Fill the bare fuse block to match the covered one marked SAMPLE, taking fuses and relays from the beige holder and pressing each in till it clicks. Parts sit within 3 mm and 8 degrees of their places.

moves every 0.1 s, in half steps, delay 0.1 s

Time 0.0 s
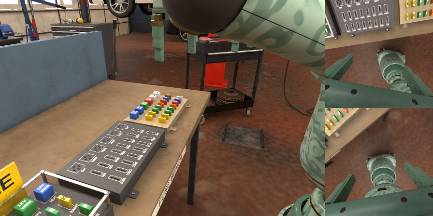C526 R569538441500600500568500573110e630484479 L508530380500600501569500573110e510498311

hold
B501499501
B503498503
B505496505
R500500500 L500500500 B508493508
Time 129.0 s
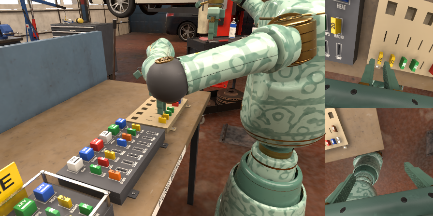C526 R559538517500600499535501594110e610495567 L498592428500600500535500594020e502538356

L500514500
hold
hold
hold
L500508498
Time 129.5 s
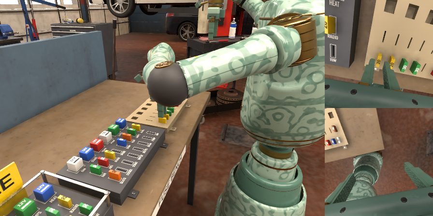C526 R559538517500600499535501594110e610495567 L498595429500600500535500594020e503540356

L500516498
L502522498
L502524500
L502520500
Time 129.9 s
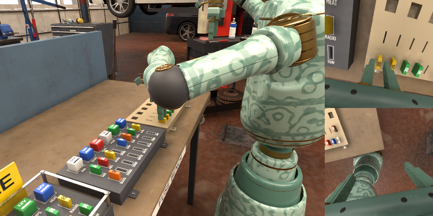C526 R559538517500600499535501594110e610495567 L498599429500600500535500594020e503542356

L502514500
hold
L500500500
L500498500500500500480
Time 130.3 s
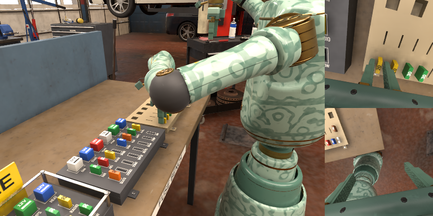C526 R559538517500600499535501594110e610495567 L498602429500600500535500594020e504544356

hold
hold
hold
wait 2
L500482500
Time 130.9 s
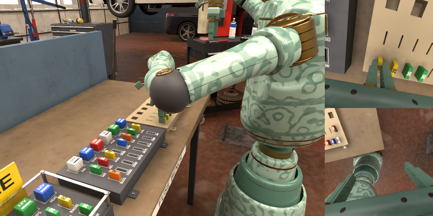C526 R559538517500600499535501594110e610495567 L498602429500600500535500594008e504544356

L500462498
L498442496e494472494
L497434488
L488440463
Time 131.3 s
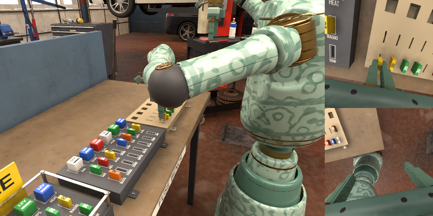C526 R559538517500600499535501594110e610495567 L498594428500600501535499594008e503540356

L479454439
L470474417
L464490402
L462498396
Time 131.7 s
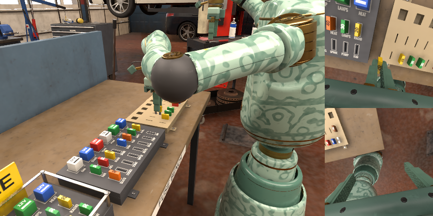C526 R559538517500600499535501594110e610495567 L494585419500600501536499593008e506534345

L463498394
L462498394
L460500394
L460500396
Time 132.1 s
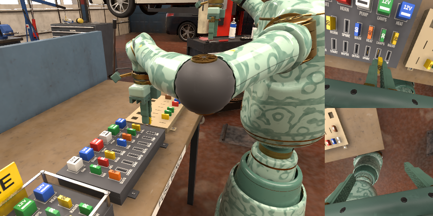C526 R559538517500600499535501594110e610495567 L485584394500600501536499593008e517531329

L462500396
L464502398
L466508404
L471522423
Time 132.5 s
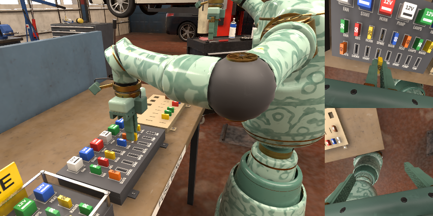C526 R559538517500600499535501594110e610495567 L476585372500600501536499593008e527529320

L480532445
L489534470
L497528488
L500516496
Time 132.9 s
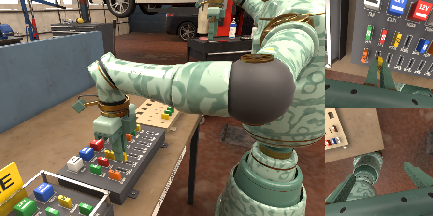C526 R559538517500600499535501594110e610495567 L472591359500600501535499594008e530529317

hold
hold
hold
hold
L502506502
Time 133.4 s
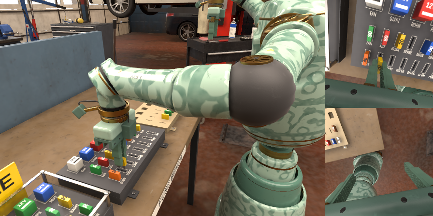C526 R559538517500600499535501594110e610495567 L471593359500600500535500594008e530529317

L502512502
L502516502
L500520500
L500522500502500502500
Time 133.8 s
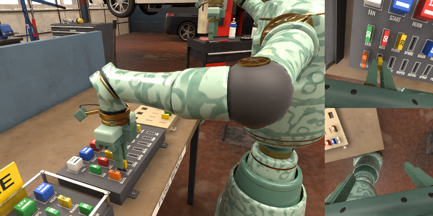C526 R559538517500600499535501594110e610495567 L471595359500600500535500594008e530530317

L502524500
L502522500
L502522500
L502510502500500498500
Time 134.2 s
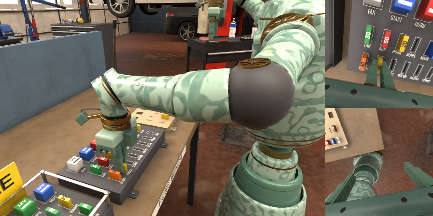C526 R559538517500600499535501594110e610495567 L471598359499600501536500593008e530531317

L502504500
L502500502
L502498502
hold
hold
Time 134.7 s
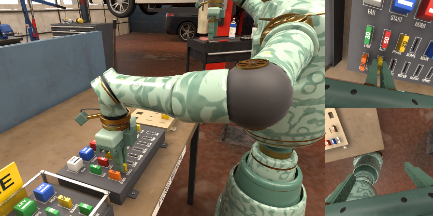C526 R559538517501600499535501594110e610495567 L471598359499600501536500593008e530531317

L502498502500500498510
L502498502500500498512
hold
L500498498
L500484498
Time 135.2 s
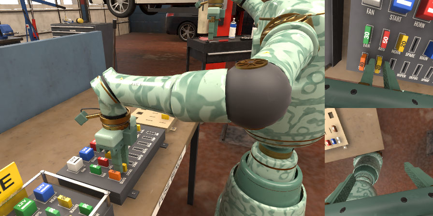C526 R559538517500600499535501594110e610495567 L472598359500600500536500593020e530531318

L502466500
L504452510
L507450522
L518462549
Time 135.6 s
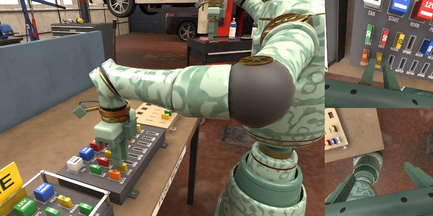C526 R559538517500600499535501594110e610495567 L472591360500600501536499593020e530529317

L529478573
L534490592500500500500
L538496600
L540500604
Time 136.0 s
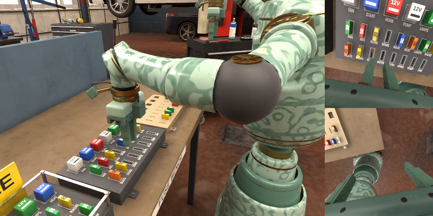C526 R559538517501600499535501594110e610495567 L476586371500600500536500593020e526530320

L540500604
L540498604
L540498602
L540500602
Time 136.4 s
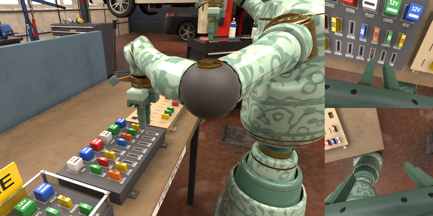C526 R559538517501600499535500594110e610495567 L486586396500600500535500594020e516534330

L540500604
L540498604
L540498602
L538498602
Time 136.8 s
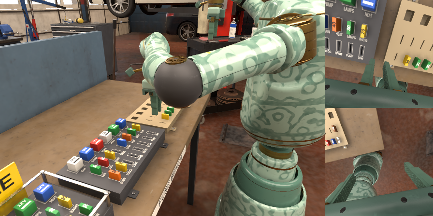C526 R559538517501600499535500594110e610495567 L494586418500600500536500593020e505535347

L538500602
L540500602
L540498602
L540498604
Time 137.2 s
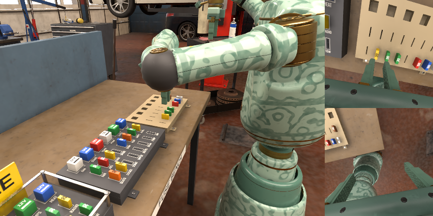C526 R559538517501600499535500594110e610495567 L503586440500600500535500593020e498535368

L538502602
L538508598e508510600
L534516592e514518593
L527526571e517524571
